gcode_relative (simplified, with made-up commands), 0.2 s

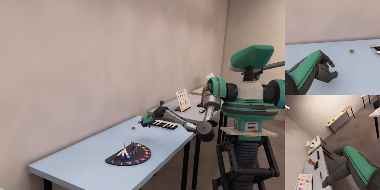R 478 -175 474, 85 40 -34, 38 -92 -12, 96, tips 15 -12 123, 21 106 124, 4 106 125, -13 107 122, -28 104 102. L 204 627 101, 50 -1 -87, -14 -99 -7, 7, tips 15 -31 125, 15 -62 125, 7 -44 74, -10 -40 66, -21 -39 59. Base. Camera -1498 676 677, 98 0 -20, 0 -100 4

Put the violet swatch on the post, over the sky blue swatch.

T2 G91 G1 X46.6 Y-32.7 Z-0.2 A-0.4 B0.3 C-3.6 S7.6
